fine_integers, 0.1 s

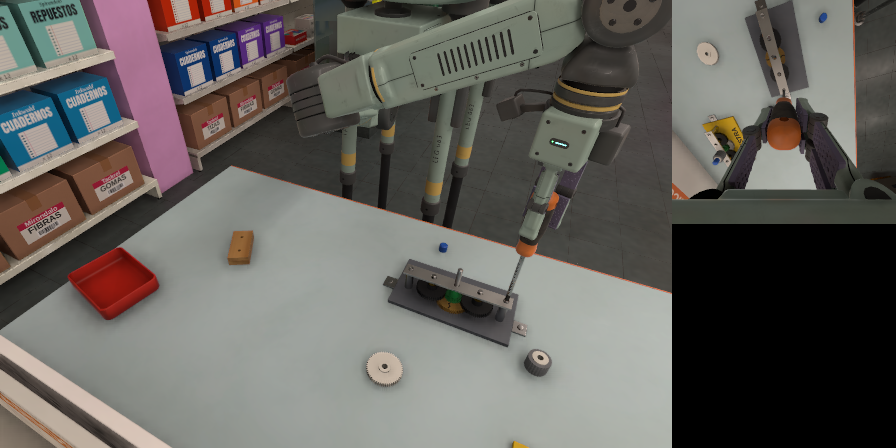R 531 425 211, 0 0 -100, -99 15 0, 30. Base. Camera 1002 440 520, -64 -45 -63, -57 82 0
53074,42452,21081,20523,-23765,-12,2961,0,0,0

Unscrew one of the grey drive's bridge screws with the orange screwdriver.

53070,42455,21031,20514,-23824,37,18,-4,2,0
